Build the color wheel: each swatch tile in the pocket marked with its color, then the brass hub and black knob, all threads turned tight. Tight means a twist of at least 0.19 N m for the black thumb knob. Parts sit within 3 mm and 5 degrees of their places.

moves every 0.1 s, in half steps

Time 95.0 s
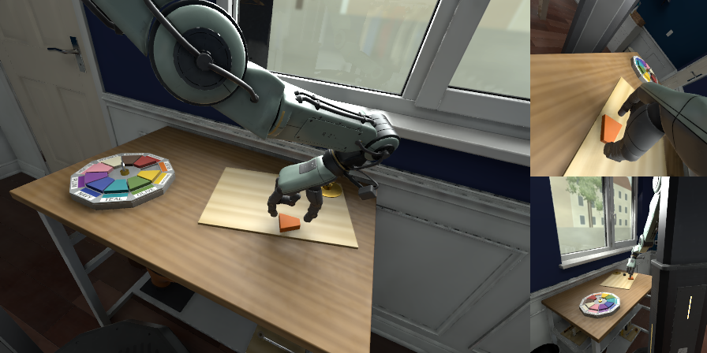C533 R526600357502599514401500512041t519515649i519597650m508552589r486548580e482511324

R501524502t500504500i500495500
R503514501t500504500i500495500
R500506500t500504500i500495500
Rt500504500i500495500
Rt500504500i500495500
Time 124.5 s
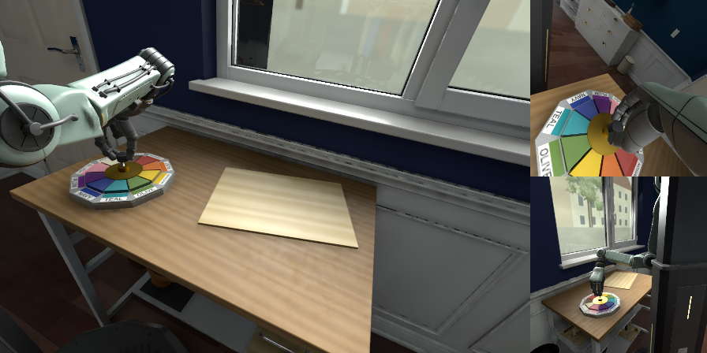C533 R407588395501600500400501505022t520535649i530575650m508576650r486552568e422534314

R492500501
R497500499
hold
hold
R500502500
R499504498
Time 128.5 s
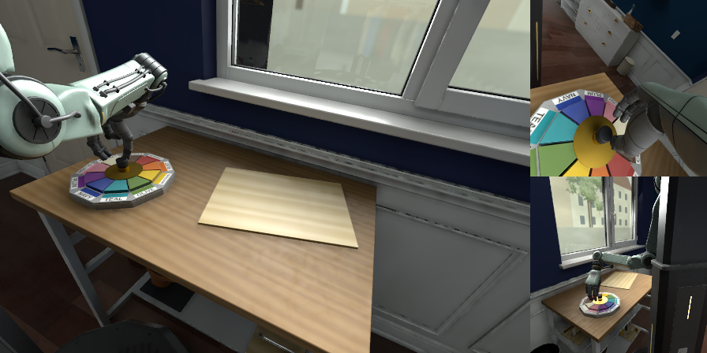C533 R401592399500600501400500504038t513529648i531586650m508586650r486548580e422533317

R508502465t507493501
R497502463t509497501
R484502470t509502500
R475502479t507506500
R469500490t504508500
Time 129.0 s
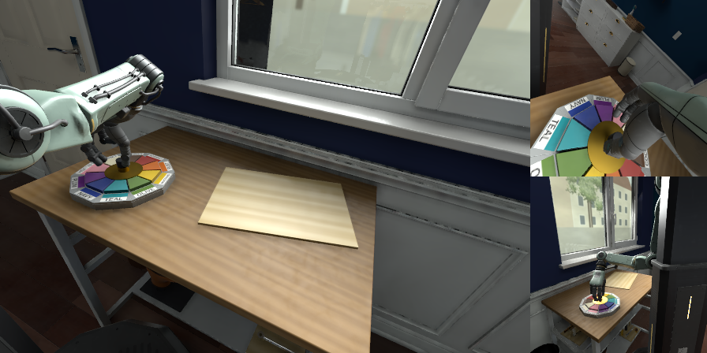C533 R401592392500600501400500504050t521517649i531586650m508586650r486548580e421534310

R467500502t501510499
R471500515t498510499
R480498527t495509499
R491498533t492506499
R504500533t491501500
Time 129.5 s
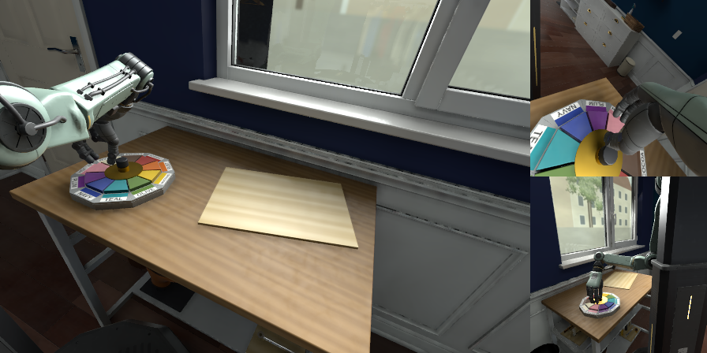C533 R394592394500600500400500504036t527531648i531586650m508586650r486548580e420534314

R515502529t491497500
R524502519t493494501
R531500508t495491501
R532500495t499490501
R526502484t502491501
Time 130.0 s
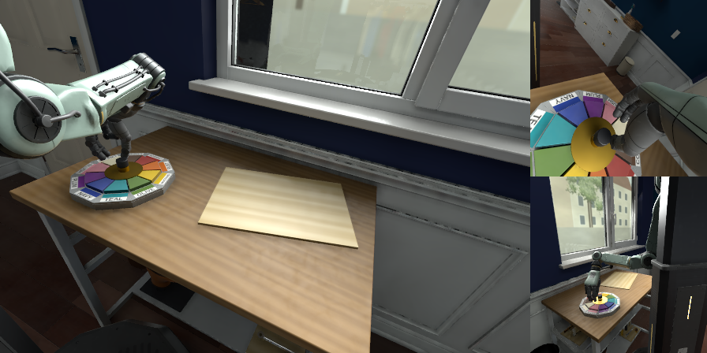C533 R399592400500600500400500504035t514532648i531586650m508586650r486548580e421533318

R518502474t504492501
R507500467t506495501
R496500465t508498501
R484500470t509502501
R475502477t508506500
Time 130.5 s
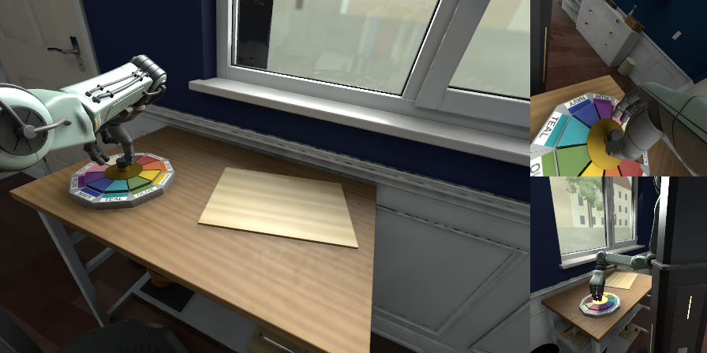C533 R402592393500600501400500504050t518517649i531586650m508586650r486548580e421534311

R469502490t505509500
R467500504t502511499
R472500517t499511499
R480500527t495510499
R491500533t492506499
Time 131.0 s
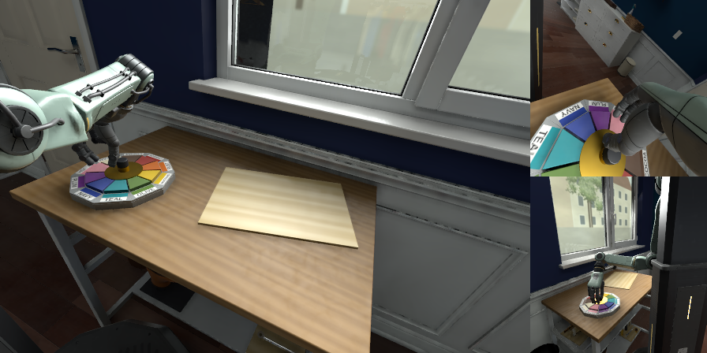C533 R395592394500600500400500504037t528530648i531586650m508586650r486548580e420534312

R504500533t490501500
R515500529t491497500
R525500521t493493501
R529500509t495491501
R530502495t498490501
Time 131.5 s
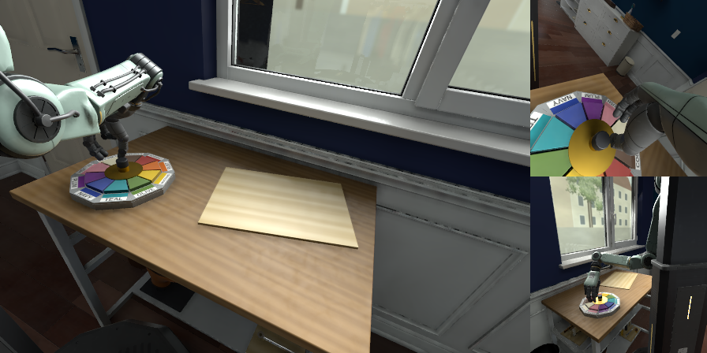C533 R399592400500600500400500504034t515533648i531586650m508586650r486548580e421533318

R526502484t501490501
R520500473t504491501
R517500472t506494501
R521500482t508498501
R521500492t506501501
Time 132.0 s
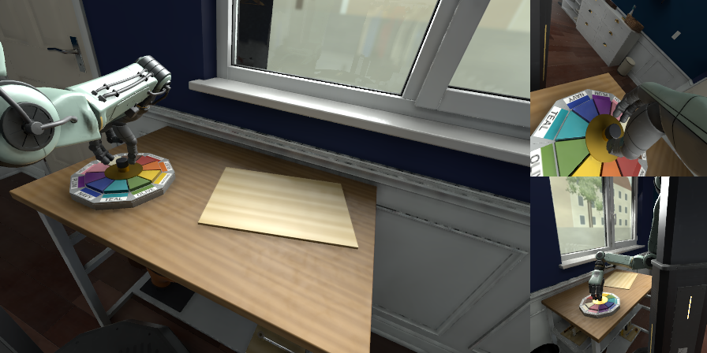C533 R405592395500600501400500504046t518521649i531586650m508586650r486548580e422534314

Rt502504500
Rt500504500
hold
R500500500t499502500
R496500500
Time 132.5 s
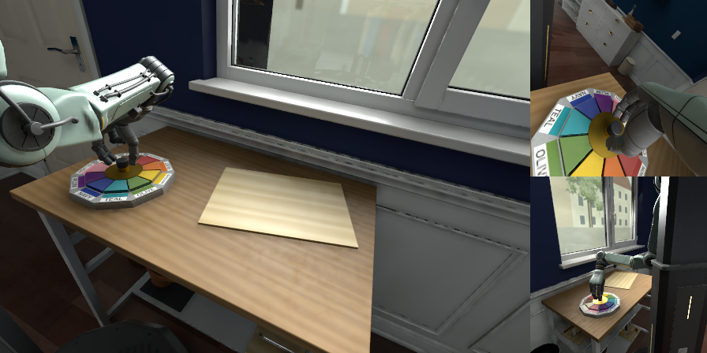C533 R406592395500600500400500504041t520526649i531586650m508586650r486548580e422534315

R484500502
R477500496
R481500484
R480500475t501505499
R473500478t502508499
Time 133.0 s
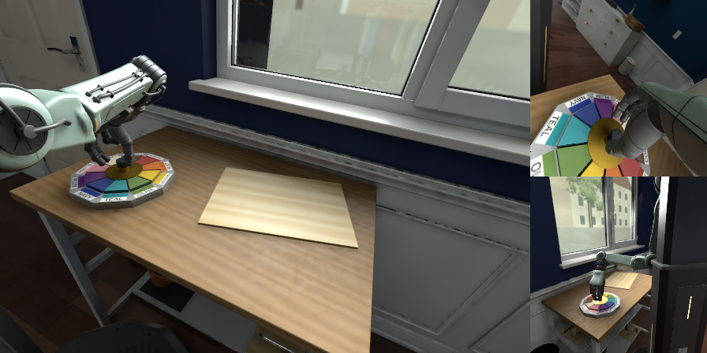C533 R402592393500600500400500504049t518518649i531586650m508586650r486548580e421534311

R466500489t502511499
R465500504t500513498
R471500519t498512498
R479500529t495508498
R493500533
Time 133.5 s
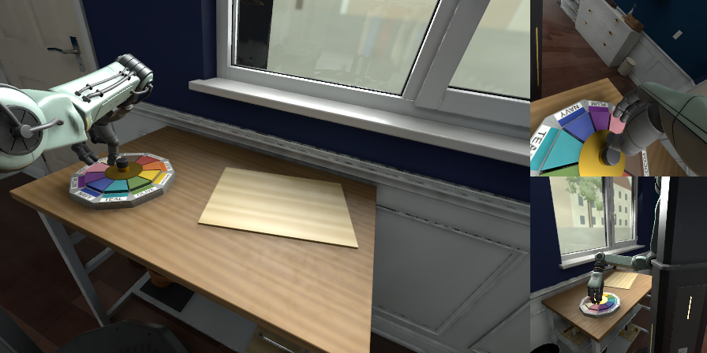C533 R394592394500600500400500504035t522532647i531586650m508586650r486548580e420534312

R505500532t496499500
R516500526t497497501
R523500517t498495501
R529500509t499494502
R532502495t501492502
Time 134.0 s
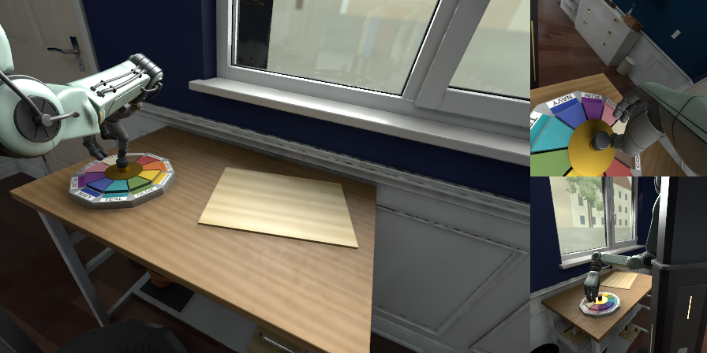C533 R399592400500600500400500504034t516533647i531586650m508586650r486548580e421533319

R528502483t502492502
R521500471t504492501
R517502470t507494501
R520502480t509498501
R518500491
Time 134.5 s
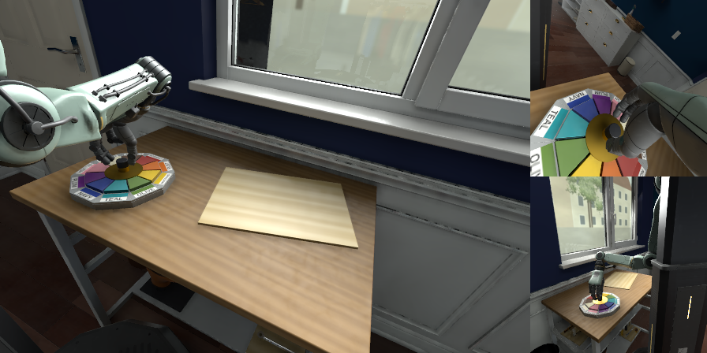C533 R405593395500600501400500504044t520523649i531586650m508586650r486548580e422534315

R510500498t501503500
Rt498503499
Rt498503499
hold
Rt499504500i500497500m500496500
